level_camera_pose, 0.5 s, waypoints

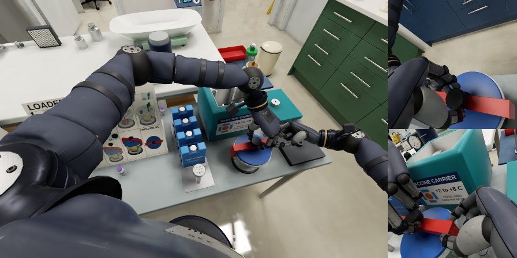R 294 519 312, -85 47 -23, -26 0 96, 11, tips 16 27 124, 15 62 126, 7 45 62, -10 43 56, -22 42 51. L 220 496 292, -1 100 0, -73 -1 69, 28, tips 14 -22 124, 24 -65 125, 6 -65 126, -10 -43 56, -22 -42 51. Base. Camera 653, 0 82 57, 100 0 0
R574630328415547477474500596011t500500500i500500500m500500500r500500500l500500500 L555624323499600500427499569028t500500500i500500500m500500500r500500500l500500500 B500500500

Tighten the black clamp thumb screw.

R574630328415547477474500596000t500509498i501491498 L555624323500600500529500596013t501484496i499507498m500508497
